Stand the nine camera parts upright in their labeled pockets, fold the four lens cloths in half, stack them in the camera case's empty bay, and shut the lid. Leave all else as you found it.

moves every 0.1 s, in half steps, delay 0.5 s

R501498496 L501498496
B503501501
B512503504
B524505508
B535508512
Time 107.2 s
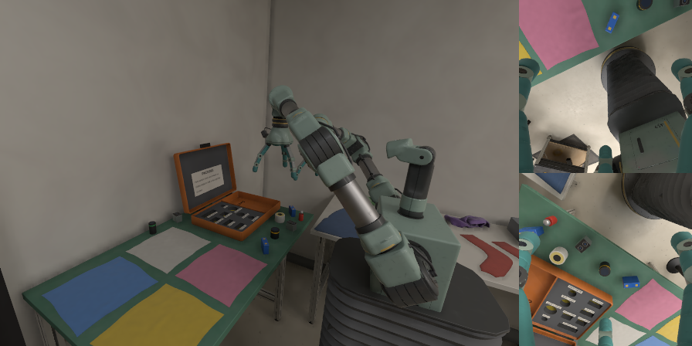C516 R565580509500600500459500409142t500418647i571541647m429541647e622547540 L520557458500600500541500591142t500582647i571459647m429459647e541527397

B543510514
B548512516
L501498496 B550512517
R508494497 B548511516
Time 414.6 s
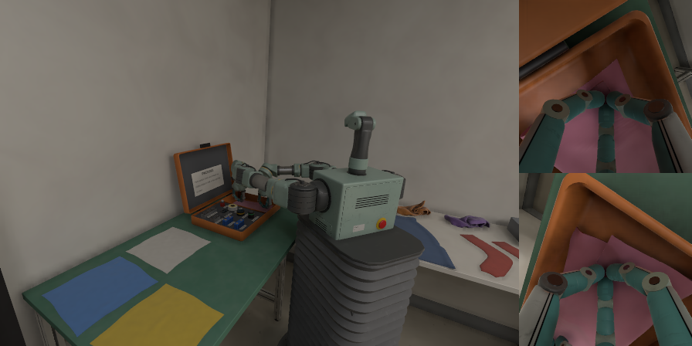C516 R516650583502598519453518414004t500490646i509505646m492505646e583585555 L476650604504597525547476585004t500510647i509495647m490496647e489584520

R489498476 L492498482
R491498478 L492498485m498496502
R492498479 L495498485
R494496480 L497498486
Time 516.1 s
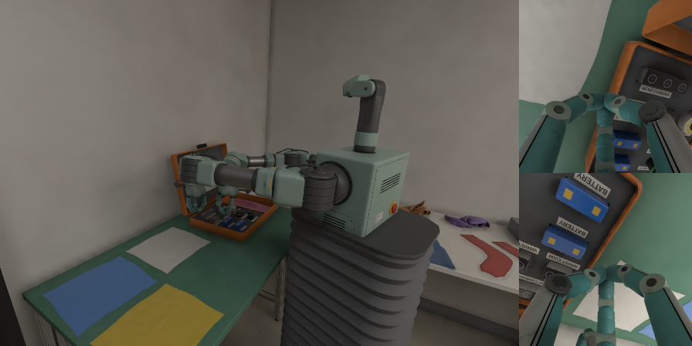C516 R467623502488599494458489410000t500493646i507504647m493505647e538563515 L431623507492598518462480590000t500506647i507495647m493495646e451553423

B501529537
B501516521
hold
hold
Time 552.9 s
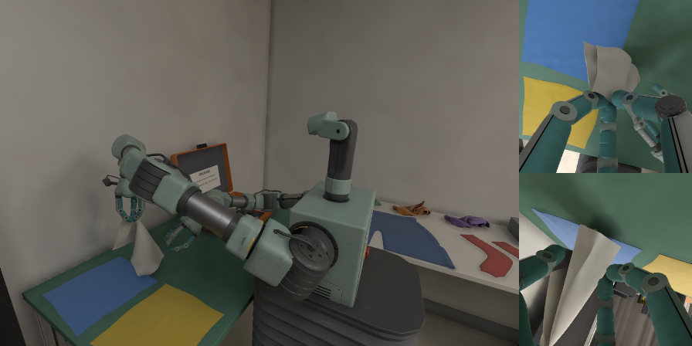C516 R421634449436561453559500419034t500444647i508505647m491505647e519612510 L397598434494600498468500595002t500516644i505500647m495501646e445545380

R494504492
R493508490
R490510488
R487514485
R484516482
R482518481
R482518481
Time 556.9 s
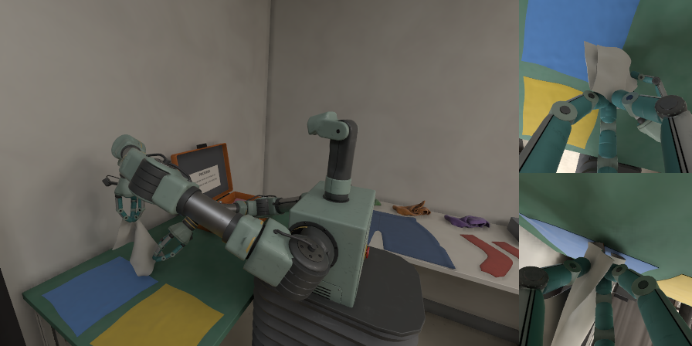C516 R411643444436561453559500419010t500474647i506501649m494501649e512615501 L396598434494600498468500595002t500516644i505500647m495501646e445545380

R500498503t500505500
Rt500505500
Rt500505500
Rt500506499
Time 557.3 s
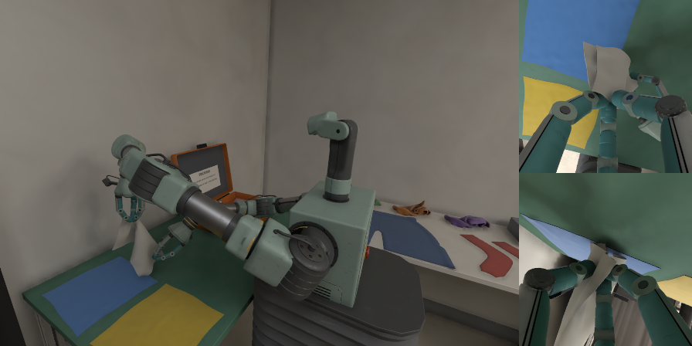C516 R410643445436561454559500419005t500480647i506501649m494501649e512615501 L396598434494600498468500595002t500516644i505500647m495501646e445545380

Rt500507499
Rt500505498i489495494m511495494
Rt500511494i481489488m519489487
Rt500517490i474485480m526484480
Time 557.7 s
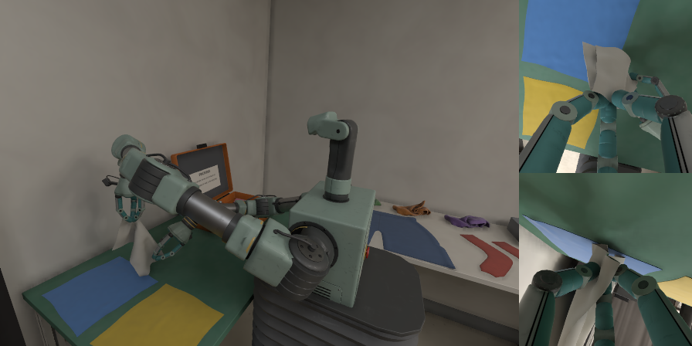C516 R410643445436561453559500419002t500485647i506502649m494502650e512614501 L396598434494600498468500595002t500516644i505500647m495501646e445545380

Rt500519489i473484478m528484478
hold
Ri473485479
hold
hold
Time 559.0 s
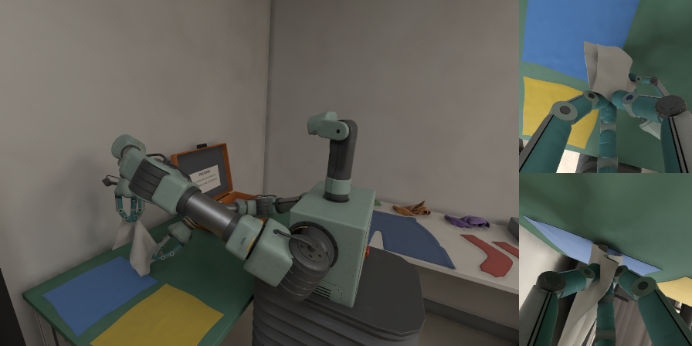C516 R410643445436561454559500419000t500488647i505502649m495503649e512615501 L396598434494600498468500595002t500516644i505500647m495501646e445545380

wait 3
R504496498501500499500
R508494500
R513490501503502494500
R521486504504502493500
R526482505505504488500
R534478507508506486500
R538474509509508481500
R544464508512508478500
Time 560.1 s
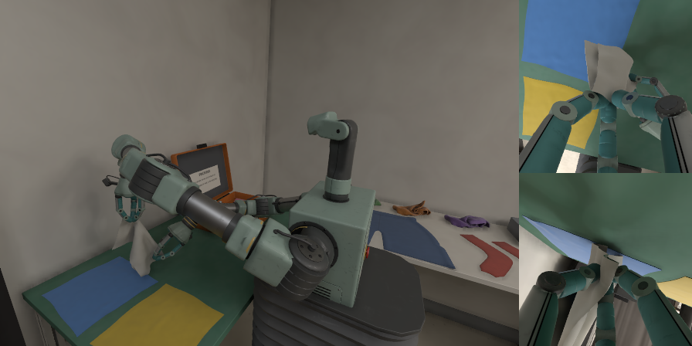C516 R410643445437562454559500419000t500488647i505502649m495503649e512614501 L396598434494600498468500595002t500516644i505500647m495501646e445545380

R548460507512508476500
R550454508513510474500
R550452508515510473500
R548448507515510473500
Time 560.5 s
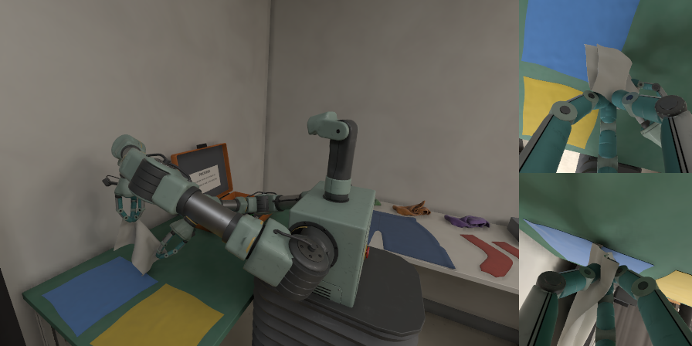C516 R413641446439567457557499418000t500488647i505502649m495503649e512611503 L396598434494600498468500595002t500516644i505500647m495501646e445545380

R545446504515510473500
R542444501515510473500
R540444501515510473500
R537442502515510473500
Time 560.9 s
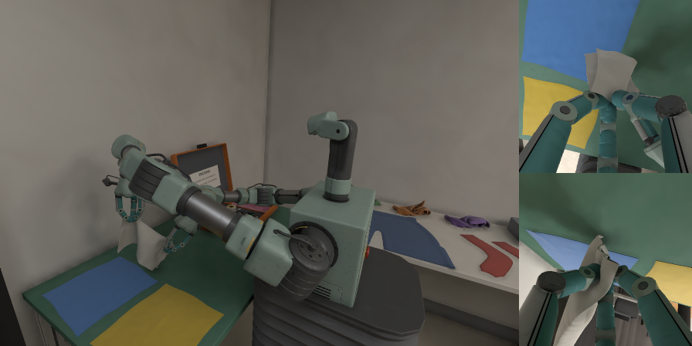C516 R421635448447577465553497415000t500488647i505502649m495503649e511601507 L396598434494600498468500595002t500516644i505500647m495501646e445545380

R534440502515510473500
R533438500515508473500
R530438500513508471500
R527436498513510471500
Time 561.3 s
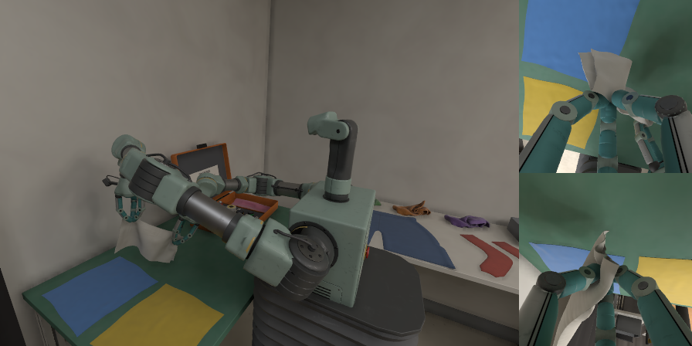C516 R429627449458587474547497412000t500488647i505502649m495503649e508588507 L397598434494600498468500595002t500516644i505500647m495501646e445545380

R523436496513510474500
R518440495513510477500
R515446495512508478500
R511454497509506481500
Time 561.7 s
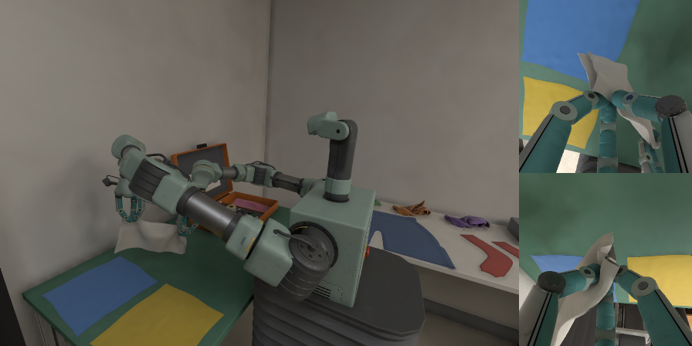C516 R435618450471594484541497409000t500488647i505502649m495503649e505574503 L396598434494600498468500595002t500516644i505500647m495501646e445545380

R508460497508504486500
R507470498507504490500
R507478498504504493500
hold
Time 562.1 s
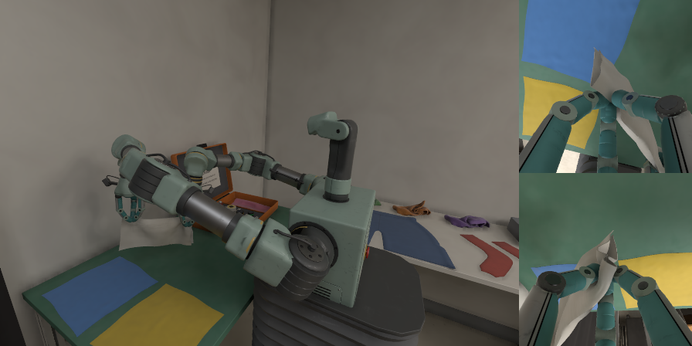C516 R438609450484598492536498407000t500488647i505502649m495503649e502561496 L396598434494600498468500595002t500516644i505500647m495501646e445545380

hold
hold
hold
hold
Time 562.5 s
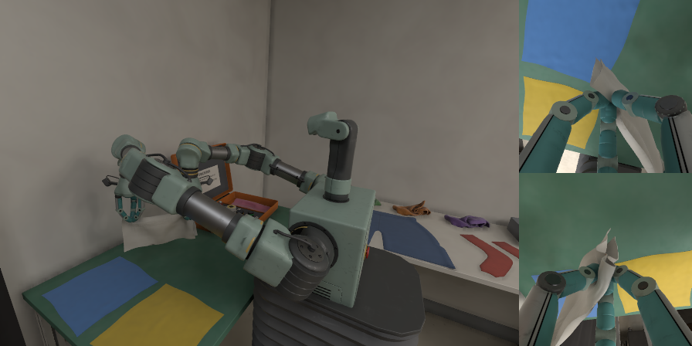C516 R440601449495600498532500405000t500488647i505502649m495503649e501553490 L396598434494600498468500595002t500516644i505500647m495501646e445545380

hold
R504498501
hold
hold
hold
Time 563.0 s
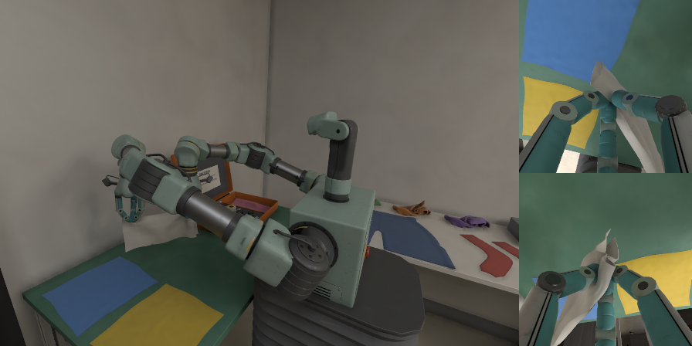C516 R441600449497600499531500405000t500488647i505502649m495503649e501552488 L396598434494600498468500595002t500516644i505500647m495501646e445545380

hold
B500498497
B499490486
B498477470
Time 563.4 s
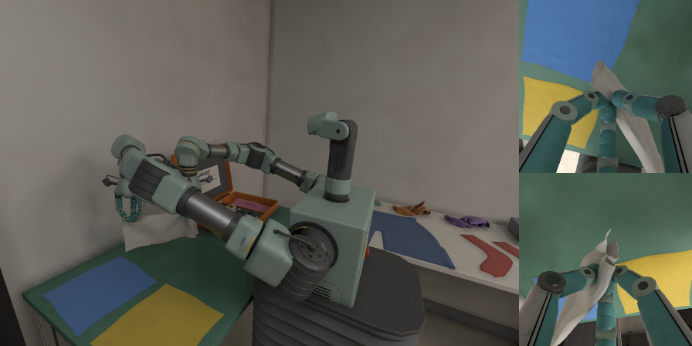C516 R441600449497600499531500405000t500488647i505502649m495503649e501552489 L396598434494600498468500595002t500516644i505500647m495501646e445545380

R509496511 B496463453
B495453440
B493448432
B493447431
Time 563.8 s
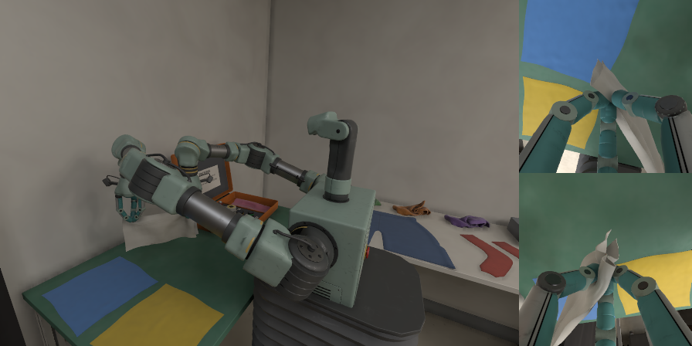C516 R441600450497600499530500405000t500488647i505502649m495503649e501552489 L397598435494600498469500595002t500516644i505500647m495501646e445545381

B494451436
B495459446
B496471460
B498484478
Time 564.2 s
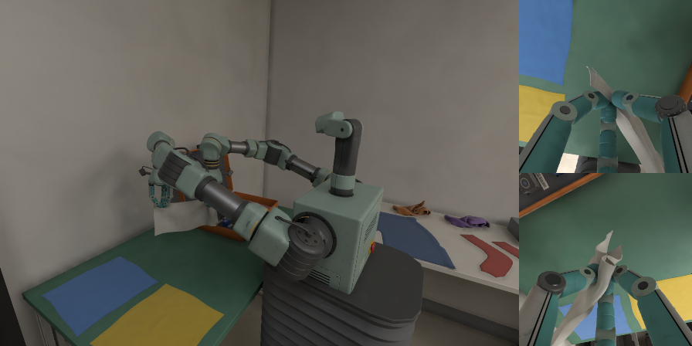C516 R460600481497600499517500401000t500488647i505502649m495503649e521552508 L414598472494600499483500598002t500516644i505500647m495501646e453545406

B502492488
B509489482
B517479465
B524468448
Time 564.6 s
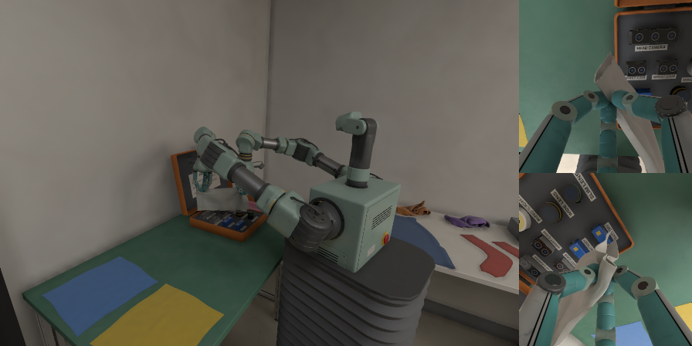C516 R489599512496600499499499400000t500488647i505502649m495503649e554552528 L442598512493600499500501600002t500516644i505500647m495501646e468544441

B528460436
R517498514499500501500 B529457432
R507496496 B528459436
B523466446
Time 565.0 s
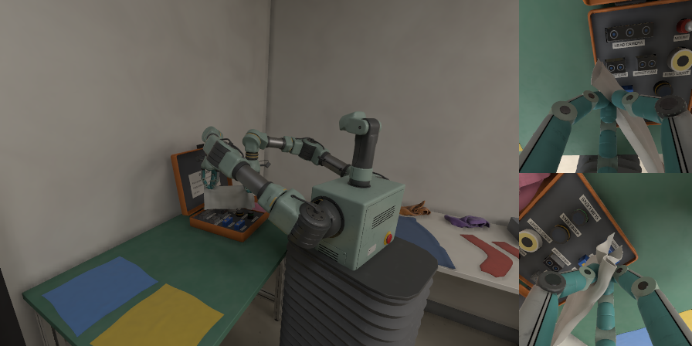C516 R494599519497600501494501400000t500488647i505502649m495503649e564552533 L447598521494600501505499600002t500516644i505500647m495501646e473545452

B517476460
B509488478
R494496489
hold
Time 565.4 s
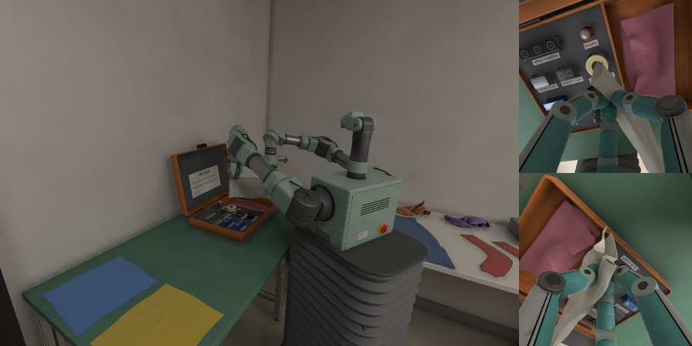C516 R521600558497600500475499403000t500488647i505502649m495503649e589552555 L475599568493600500524501597002t500516644i505500647m495501646e486545491

hold
hold
hold
hold
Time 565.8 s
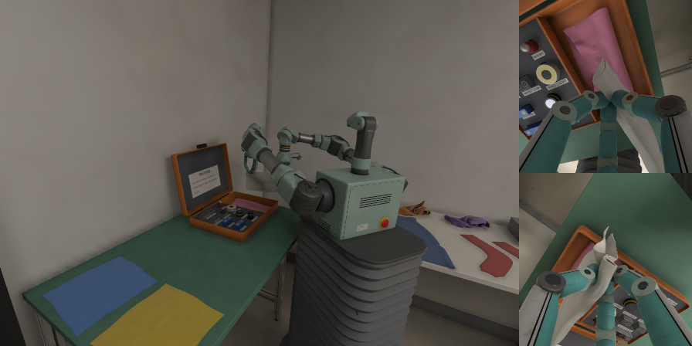C516 R537600572497600501466500406000t500488647i505502649m495503649e607551566 L492598587493600502533501594002t500516644i505500647m495501646e496544513

hold
hold
R501496496
hold
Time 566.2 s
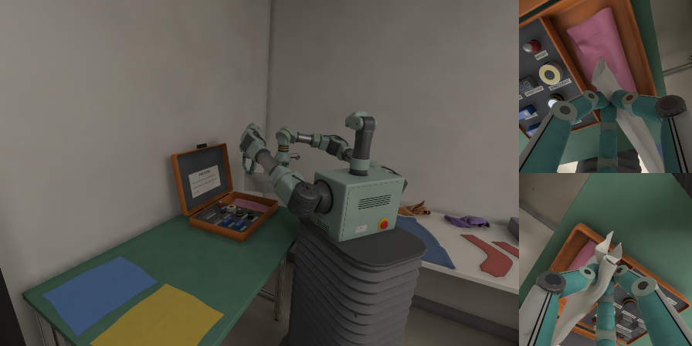C516 R535600571497600501467501406000t500488647i505502649m495503649e607552565 L490598585494600502533500595002t500516644i505500647m495501646e496545514

hold
hold
hold
hold
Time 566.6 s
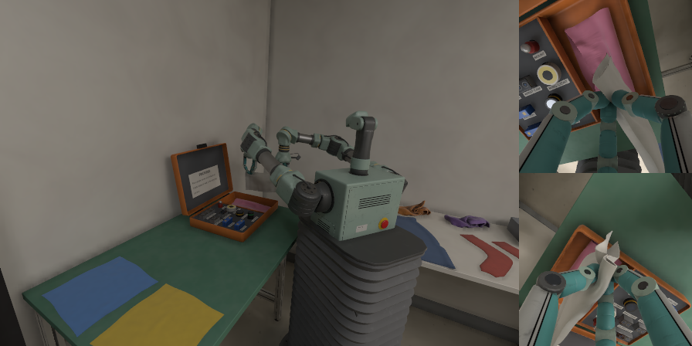C516 R536600572497600501466500406000t500488647i505502649m495503649e607552566 L491598586494600502533500594002t500516644i505500647m495501646e497545514

R503498497 L504498496
hold
hold
L503498497
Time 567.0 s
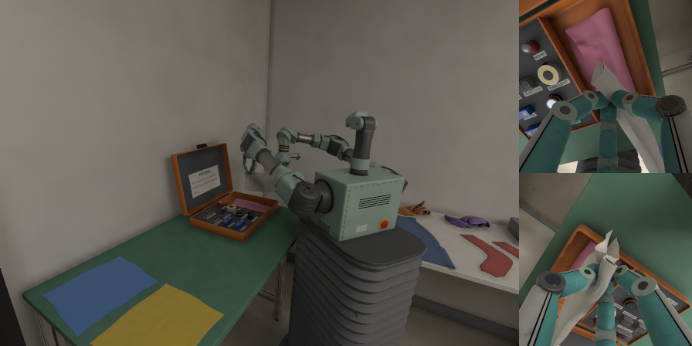C516 R536600572497600501467500406000t500488647i505502649m495503649e607552566 L491598586494600502533500594002t500516644i505500647m495501646e496545514

hold
hold
hold
R500500500 L500500500503500500500
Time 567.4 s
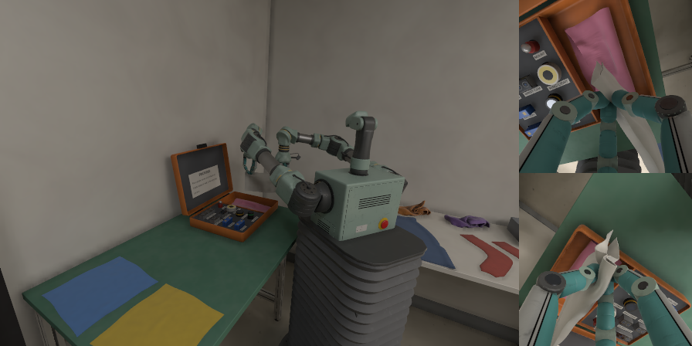C516 R536600572497600501467500406000t500488647i505502649m495503649e607552566 L491598586494600502533500594002t500516644i505500647m495501646e496545514

R496502504500502500500 L499502504506502500500
R492508509500502503500 L493504510508502500500
R488512513500504503500 L489506515511504500500
R484516518499504504500 L487510520515504498500
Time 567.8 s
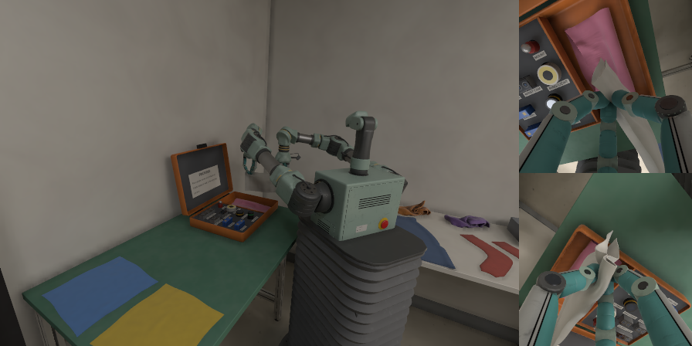C516 R536600572497600501467500406000t500488647i505502649m495503649e607552566 L491598586494600502533500594002t500516644i505500647m495501646e497545514

R480518522499506504500 L482514525518506498500
R475522526500506506500 L477518531523506496500
R473526529500506506500 L474518536525506496500
R470528532500508506500 L473520538527506495500
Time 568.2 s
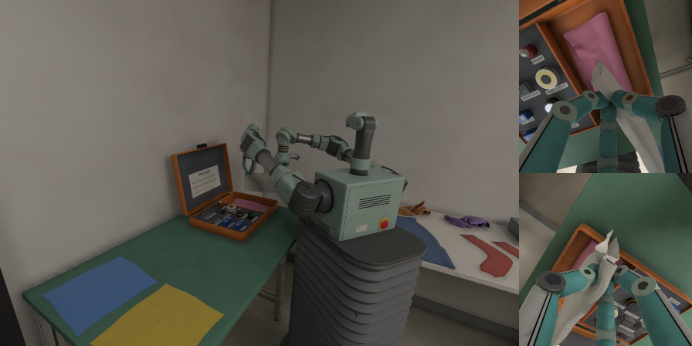C516 R534601573497600501466500406000t500488647i505502649m495503649e606552565 L490599588494600505534497594002t500516644i505500647m495501646e496545514

R470528532500508506500 L472520539527506495500
R471526531500508506500 L474518536524506495500
R475522526502506507500 L478516532523506496500
R481518520 L484512526520506496500
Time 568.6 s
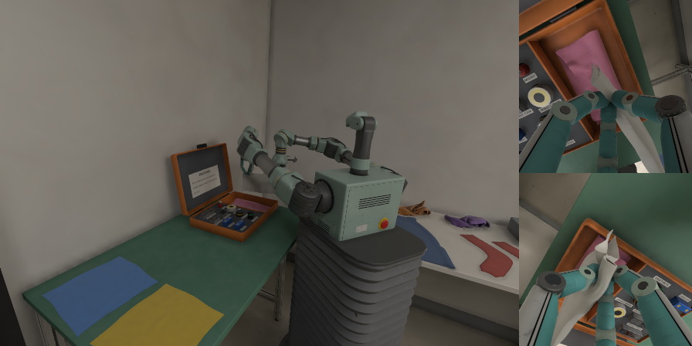C516 R530604577494600501463499407000t500488647i505502649m495503649e603555565 L487602593496599516536486592002t500516644i505500647m495501646e493548513

R486514517502504504500 L488510522517504497500
R491508513 L492506514513502498500
R495506509 L495504509
hold
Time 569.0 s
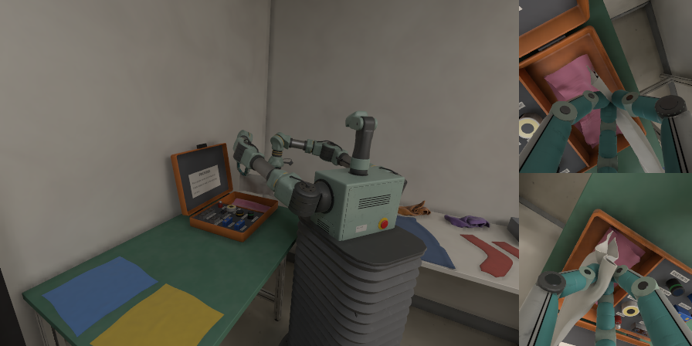C516 R525609583491600501459497409000t500488647i505502649m495503649e598559563 L482605601500595530539472588002t500516644i505500647m495501646e488554512

R501500499 L503500500503500500500
hold
hold
hold
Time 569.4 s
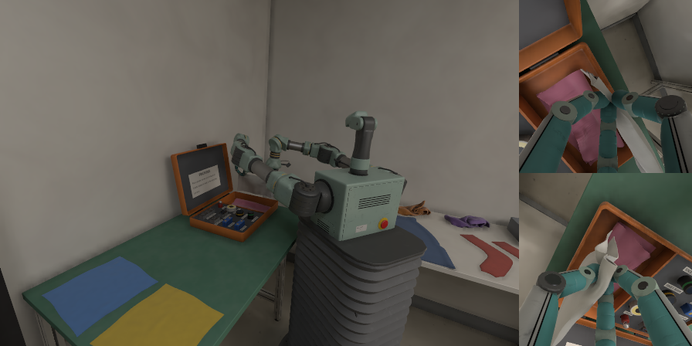C516 R522612586490599501457497410000t500488647i505502649m495503649e595562562 L479607605503592539540464584002t500516644i505500647m495501646e486558511

hold
hold
L506496497
R506498497 L508496500
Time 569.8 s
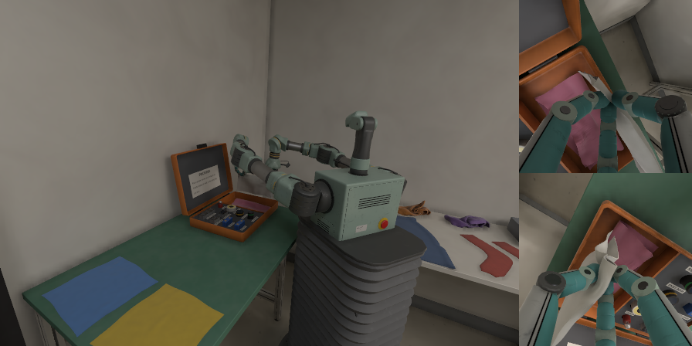C516 R521613587489599502457497410000t500488647i505502649m495503649e594562561 L479608606503592540540462583002t500516644i505500647m495501646e486559511

hold
hold
hold
hold
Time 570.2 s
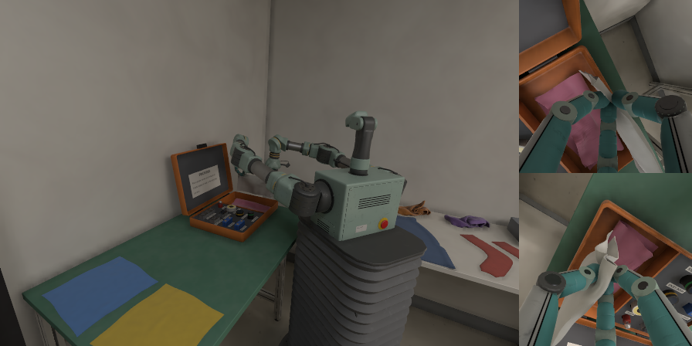C516 R521613587489599502457497410000t500488647i505502649m495503649e594562561 L479608606503592540540462583002t500516644i505500647m495501646e486559511

hold
hold
R506496497
hold
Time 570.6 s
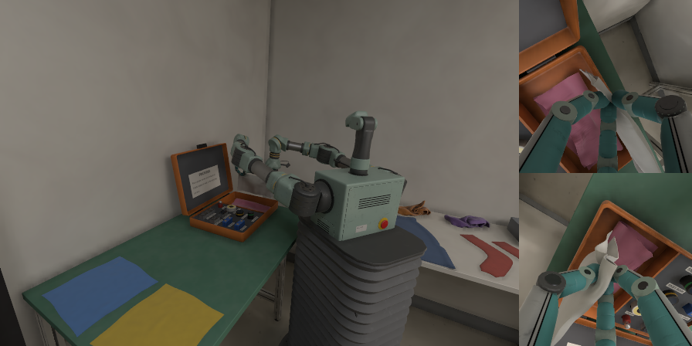C516 R521613587489599502457497410000t500488647i505502649m495503649e594562561 L479608606503592540540462583002t500516644i505500647m495501646e486559512

R506500497 L504500498
R506504497 L506502497
R506510497 L506508497500502500500
R506514497 L506512497
R506518497 L506518497
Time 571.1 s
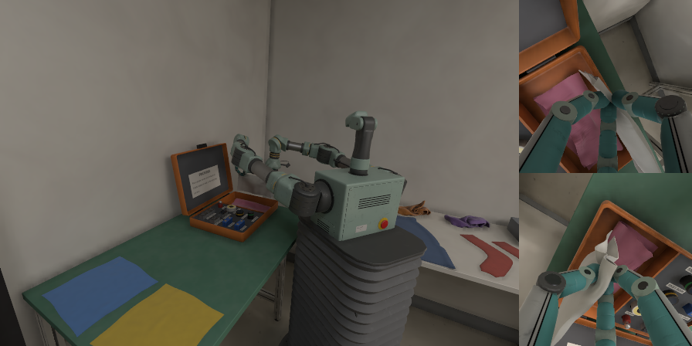C516 R521613587489599502457497410000t500488647i505502649m495503649e594562561 L479608606503592540540462583002t500516644i505500647m495501646e486559512

R507524498500502500500 L507522498
R510528498 L508526497
R510534498 L508530497
R508536497 L508534497
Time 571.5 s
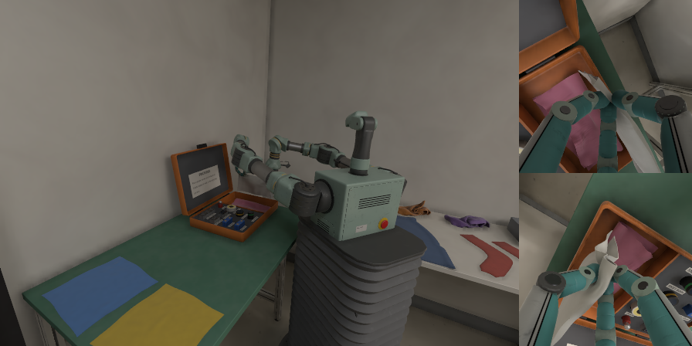C516 R521614586489599502457497410000t500488647i505502649m495503649e594563562 L479609606503592540540462583002t500516644i505500647m495501646e486559512

R505536494 L507536496
R501534490 L502534489499500501500
R498532485 L498532485
R492528479 L492528479496500502500
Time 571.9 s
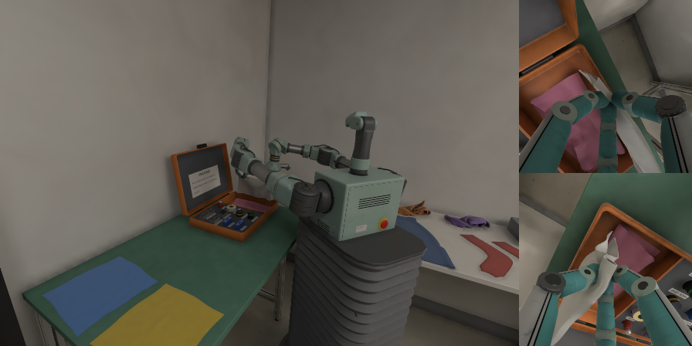C516 R522618586490599502456497410000t500488647i505502649m495503649e595566563 L480612606503592540541462583002t500516644i505500647m495501646e485562512

R491526475 L491524475
R488524472 L488522472496500502500
R489520473 L486522471
R488520472499500501500 L486522471496500502500
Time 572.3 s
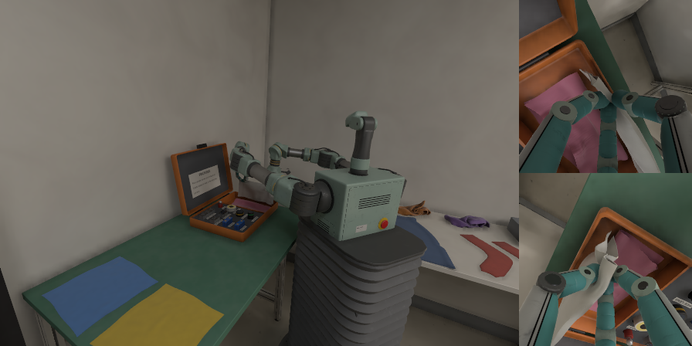C516 R522624586490599502456497410000t500488647i505502649m495503649e596570564 L480619606503592540541462583002t500516644i505500647m495501646e484565511

R489518473 L488520469494500503500
R489518473 L488520472492500503500
R488516475499500501500 L488520472492500503500
R488518475 L488520472492500503500
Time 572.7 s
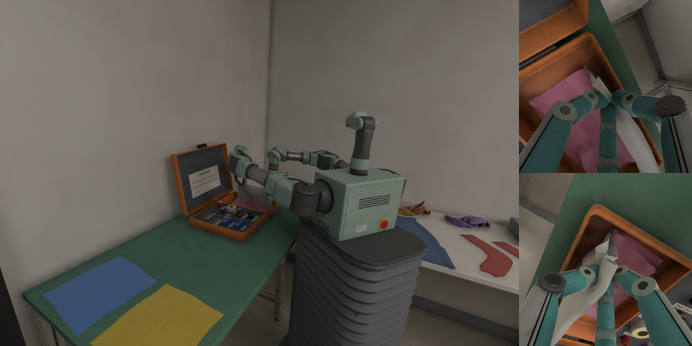C516 R520629583490599502456497410000t500488647i505502649m495503649e595573564 L478624603503592538541464584002t500516644i505500647m495501646e481567509

R488518475 L486522471492500503500
R489518476497500500500 L486522471492500503500
R489516476 L488522472490500502500
R491516478497500500500 L488520472489500503500
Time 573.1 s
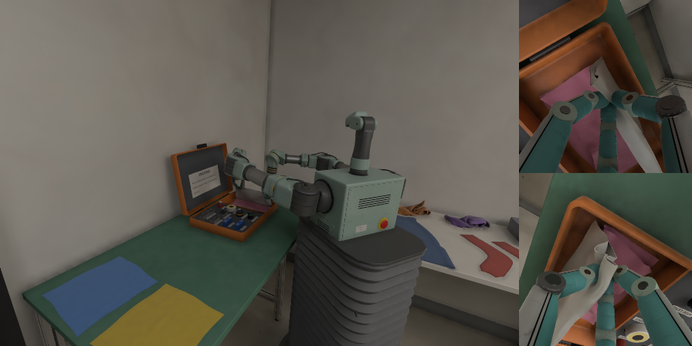C516 R518633579489599501456496410000t500488647i505502649m495503649e594576563 L476627598502593536541467585002t500516644i505500647m495501646e478568506

R489516476497500500500 L488520472489502503500
R491516478496500499500 L488520472490502505500
R488514478 L486520471489500503500
R489512479496500499500 L489516473490500505500
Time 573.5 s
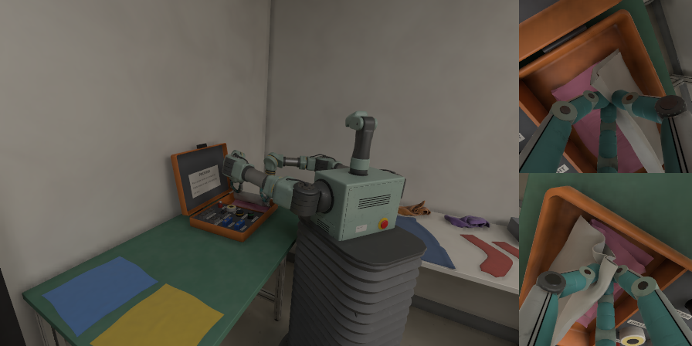C516 R515636574489599500456495410000t500488647i505502649m495503649e591578562 L472632593500595531542472586002t500516644i505500647m495501646e476569505

R491510481 L489514476490500505500
R494508483496498499500 L492512479493500504500
R497506486 L494508483494500503500
R497504489 L497506486496500502500
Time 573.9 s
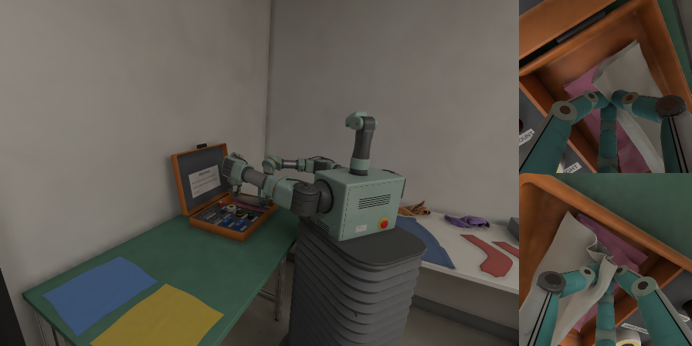C516 R513640571489599498456494410000t500488647i505502649m495503649e589580560 L470636589498597525543478588002t500516644i505500647m495501646e476570504

R500502492 L498504490496500502500
hold
hold
L503496497
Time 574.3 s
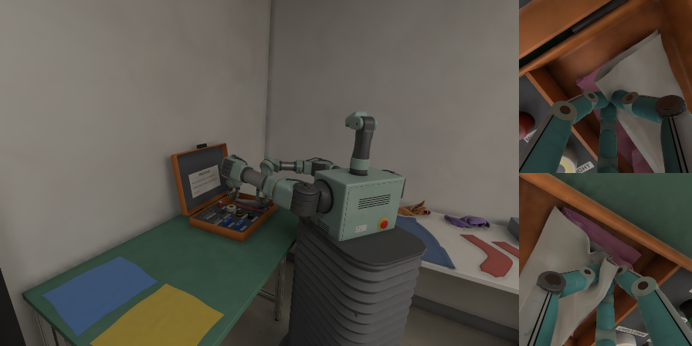C516 R511642568490599496456492411000t500488647i505502649m495503649e586582558 L467639585496598520543484589002t500516644i505500647m495501646e475570503

hold
hold
hold
hold
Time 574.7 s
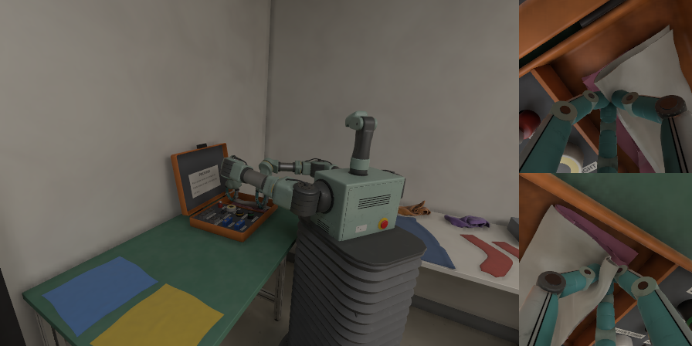C516 R509643566491599495457491410000t500488647i505502649m495503649e585582557 L466641583495598517543487589002t500516644i505500647m495501646e475571503

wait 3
Rt500515492i478488483m522487483 Lt500493497i482507488m517506488
Rt500504496i494497492m506497492 Lt500496500i494500495m505499495
Rt500494499i509506497m491505497 Lt500500502i506493499m493492499
Rt500491501i513508499m487507498 Lt500501503i509492500m490491501
Rt500490502i514508500m487508500 Lt500502502i509493500m490491501
Rt500495501i508505501m492504501 Li506496501m494496501
Ri503502500 Lm498499500
